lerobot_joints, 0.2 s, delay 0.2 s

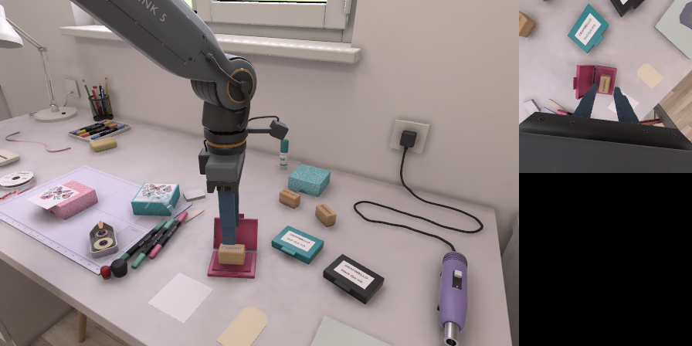R joints -25 12 119 0 49 44, 517 199 846, 1 0 -100, -32 -95 0, 41. Torso joints 483. Camera 435 -281 1230, 24 84 -48, 96 -27 1
{"j1.pos": -24.7, "j2.pos": 12.5, "j3.pos": 118.6, "j4.pos": -0.1, "j5.pos": 48.5, "j6.pos": 43.6, "grip.pos": 32, "t1.pos": 483.3}

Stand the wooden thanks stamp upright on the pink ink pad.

{"j1.pos": -22.1, "j2.pos": 5.1, "j3.pos": 116.6, "j4.pos": -0.3, "j5.pos": 58.3, "j6.pos": 41.0, "grip.pos": 63, "t1.pos": 483.3}
